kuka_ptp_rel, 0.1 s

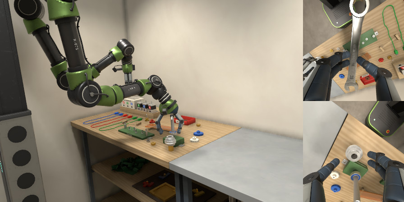R joints -4 0 93 -33 -70 -121, 505 -248 102, 0 1 -100, -64 77 1, 67, tips 0 -43 145, 12 41 146, -12 42 146. L joints -23 13 107 -37 -110 -116, 512 91 278, -5 -7 -100, 54 84 -9, 13, tips 0 15 144, 12 -15 146, -12 -15 146. Torso joints 841. Base. Camera -257 -1136 498, 59 78 -20, 79 -61 -8

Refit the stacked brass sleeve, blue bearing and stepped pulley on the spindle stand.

R: PTP_REL {A1 -0.42, A2 0.33, A3 -2.69, A4 -1.25, A5 1.73, A6 1.90}
R: GRIP(67.7)
L: GRIP(0.0)
